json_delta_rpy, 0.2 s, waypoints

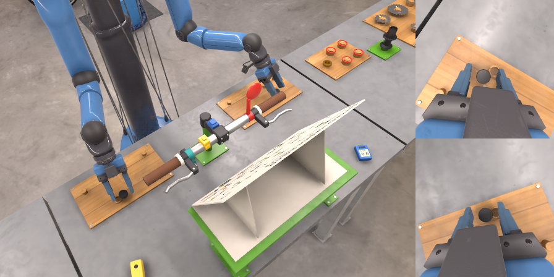R 579 -346 44, 56 -10 -82, -17 -99 1, 53. L 555 390 43, 54 20 -82, 35 -94 0, 53. Base. Camera 1190 -371 973, -52 33 -79, 60 80 -6

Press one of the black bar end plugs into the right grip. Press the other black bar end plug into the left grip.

{"right": {"position": {"x": 0.2, "y": 0.2, "z": -0.2}}, "left": {"position": {"x": 0.2, "y": 0.1, "z": 0.1}}, "base": {"forward": -0.1, "left": 0.2, "turn_left": 0.0}}
